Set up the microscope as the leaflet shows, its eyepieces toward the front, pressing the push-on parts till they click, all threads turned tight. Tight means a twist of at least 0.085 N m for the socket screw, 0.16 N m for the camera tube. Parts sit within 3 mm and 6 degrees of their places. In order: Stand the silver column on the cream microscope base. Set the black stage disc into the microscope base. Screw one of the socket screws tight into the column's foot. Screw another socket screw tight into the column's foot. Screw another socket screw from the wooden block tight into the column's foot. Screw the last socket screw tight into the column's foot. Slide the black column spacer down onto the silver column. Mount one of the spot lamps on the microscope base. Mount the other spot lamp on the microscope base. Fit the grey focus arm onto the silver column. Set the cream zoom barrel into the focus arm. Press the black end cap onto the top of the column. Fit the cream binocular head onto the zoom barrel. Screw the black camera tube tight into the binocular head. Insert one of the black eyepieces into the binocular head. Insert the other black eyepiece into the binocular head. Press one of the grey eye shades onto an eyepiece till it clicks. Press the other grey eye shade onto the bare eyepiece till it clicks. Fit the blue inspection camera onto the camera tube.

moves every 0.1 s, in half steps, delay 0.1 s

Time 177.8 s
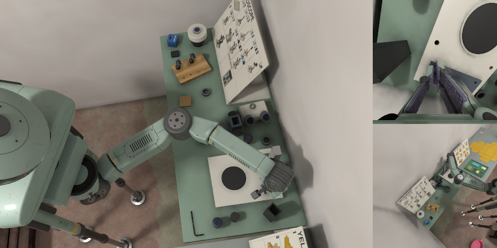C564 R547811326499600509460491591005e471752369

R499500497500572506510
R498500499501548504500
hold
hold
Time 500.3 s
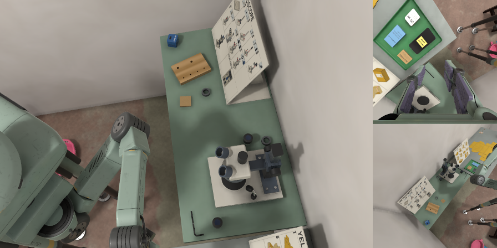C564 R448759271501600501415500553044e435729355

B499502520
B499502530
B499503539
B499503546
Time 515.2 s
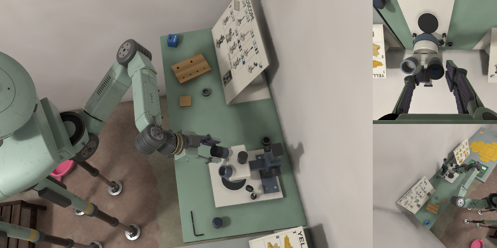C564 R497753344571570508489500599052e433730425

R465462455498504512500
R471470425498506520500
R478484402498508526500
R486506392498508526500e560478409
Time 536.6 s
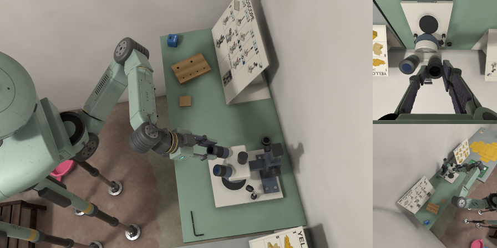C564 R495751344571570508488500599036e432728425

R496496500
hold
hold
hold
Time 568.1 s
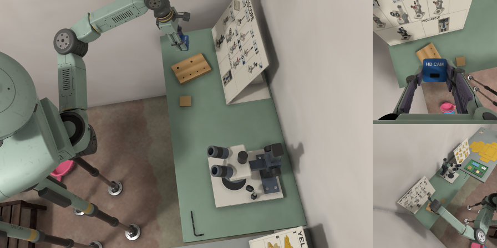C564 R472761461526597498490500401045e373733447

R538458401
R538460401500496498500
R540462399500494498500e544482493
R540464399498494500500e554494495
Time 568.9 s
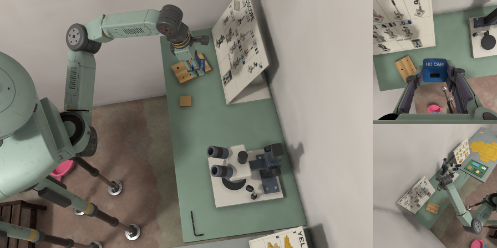C564 R489745416526596500498500400045e393723441

R542474399500494498500e568480473
R540474395500494498500e575488471
R538476397e577488467
R540478397498496500500e575484459
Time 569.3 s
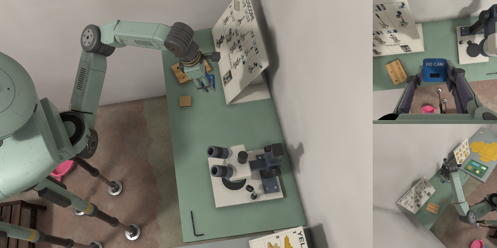C564 R498741395526596501502500400045e408721435

R540480399500494500500e581490455
R540480397500494498500e579492451
R540484397500496498500e569482443
R540484395500494500500e573488435
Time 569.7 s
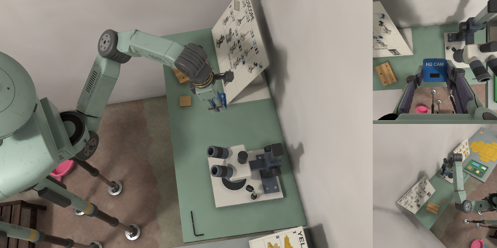C564 R506737374526596502506500400045e424717425

R540486393500494500500e579500431
R542492393e571498427
R540498399500496498500e557490425
R538506397500494498500
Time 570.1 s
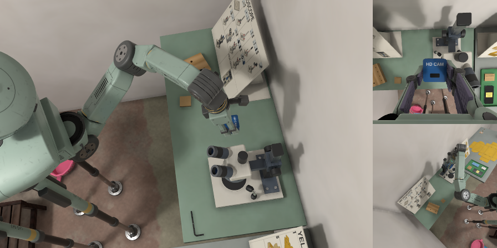C564 R514736355526597503509500400045e439716409

R536518405500494498500
R527524431498496498500
R517524460
R508514486
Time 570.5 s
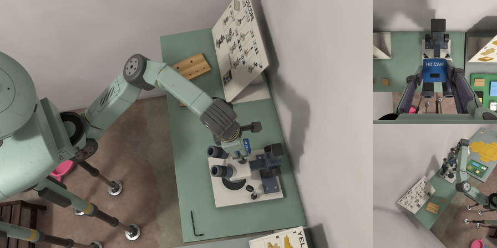C564 R519740339527596503513500401045e446716398

R502504496
hold
hold
R500504502
R500510500
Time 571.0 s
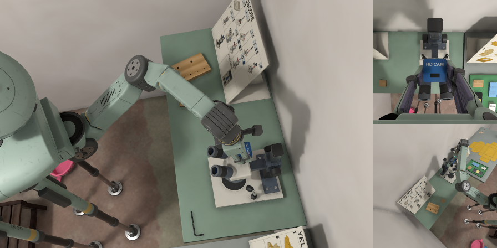C564 R520740339527596503512500401045e446717398

R500516500
R500518500
R500520500
R502520500
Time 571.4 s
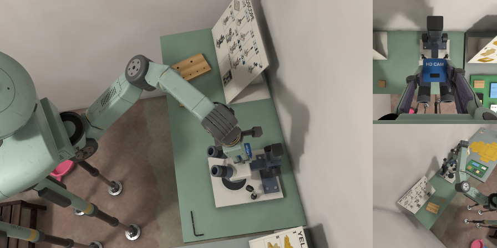C564 R520744339527596503512500401045e446718399

R504526500
R504534500
R506540502
R506542502
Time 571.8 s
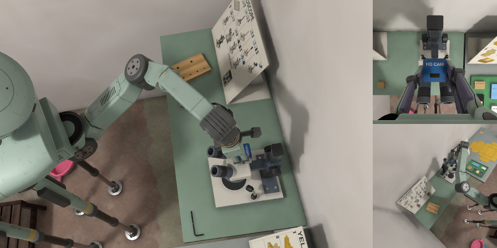C564 R520744339529596503512499401045e446718400

hold
hold
R506536502
R506528502
R504518500
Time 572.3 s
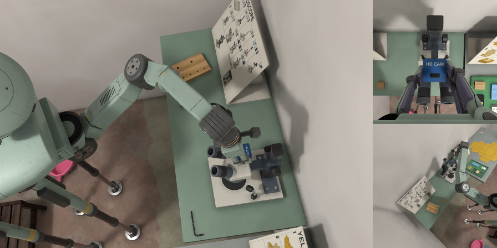C564 R520744339529596503512500401045e446718400

R502508500
R500500500
R500496500
R500494500
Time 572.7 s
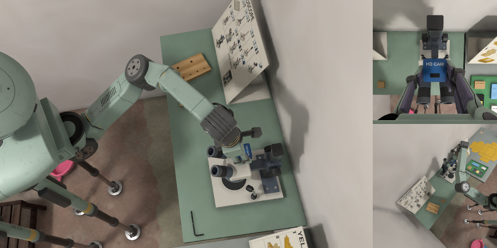C564 R520744339528596503512500401045e446718399

hold
hold
R498492500
R500490500
R500488500500502500500
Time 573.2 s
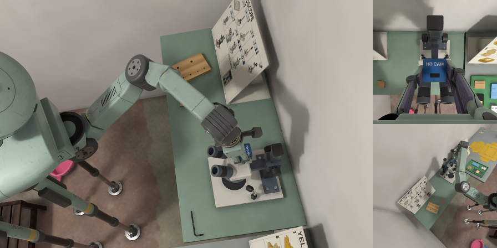C564 R520744339527596503512500401045e446718399

R500488500500506500500
R500492500
R500498500
R498500500
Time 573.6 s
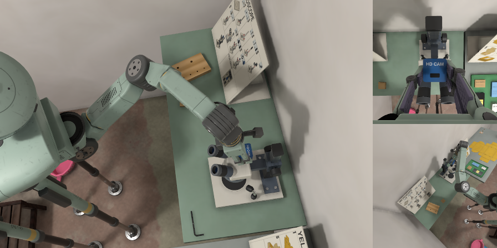C564 R520744339527596502510500400045e447718399

hold
hold
hold
R500500500500500500513
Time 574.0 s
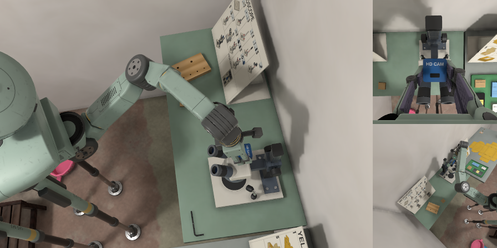C564 R520744339527596502510500400045e446718400

hold
hold
R500502500
hold
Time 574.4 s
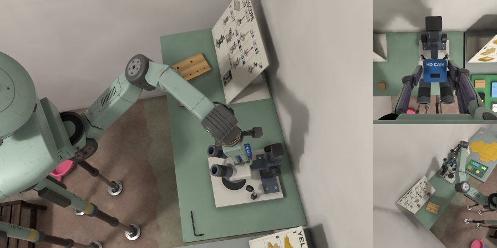C564 R520744339527596502510500400058e446718400

hold
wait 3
R496488500
R492472500500500500540
R488450500500500500540
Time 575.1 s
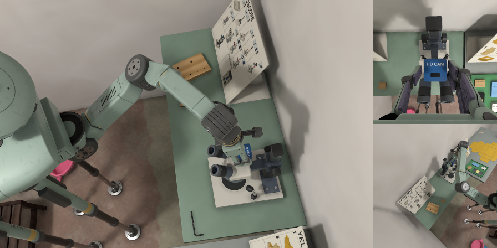C564 R519740339527596502510500400061e446717399

R482434506500500500540
R474428524500500500540
R467434545500500500540e472480519
R457452565500500500540e465490543
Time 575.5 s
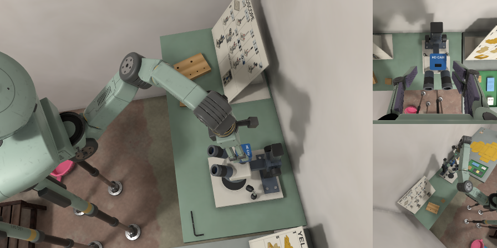C564 R513726345528596502510499400092e442711399

R451472573500500500532e459498559
R457494563
R469506547
R484508524
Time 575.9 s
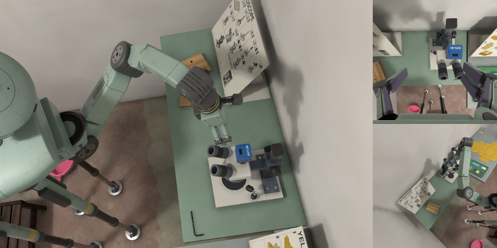C564 R506725356528596502510499400120e434712410

R494504508
hold
hold
hold
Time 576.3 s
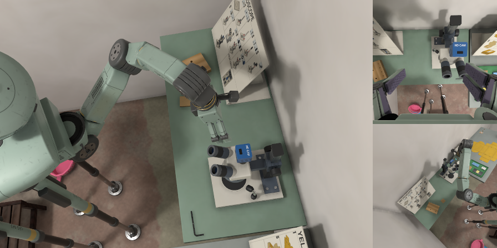C564 R505725357528596502510499400120e433712411

hold
hold
hold
hold
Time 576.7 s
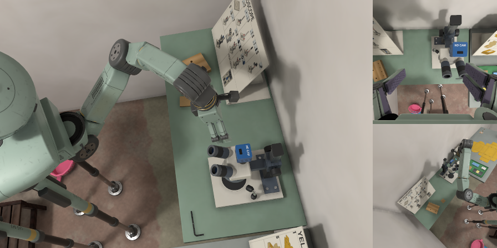C564 R505725357528596502510499400120e433712411

hold
hold
hold
hold
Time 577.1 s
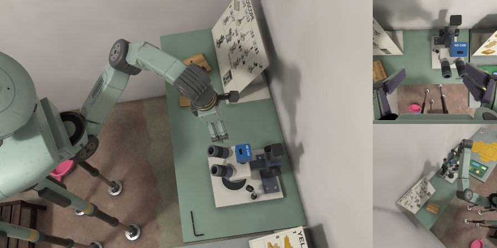C564 R505725357528596502510499400120e433712411

done
